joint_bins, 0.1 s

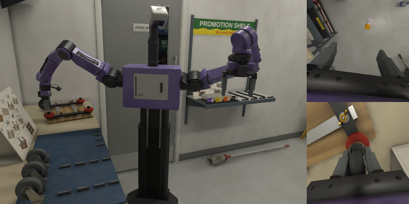R joints 152 46 -95 91 59 -62 -38, 18 -723 104, 0 -1 -100, 93 38 0, 35. L joints 152 68 55 98 58 142 151, 436 393 357, 0 0 -100, 0 100 0, 94. Torso joints 779. Base. Camera 1305 166 550, -95 -12 -27, -13 99 2

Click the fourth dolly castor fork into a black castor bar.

128 129 129 128 128 129 128 67 128 128 128 128 128 128 128 255 128 128 128 128
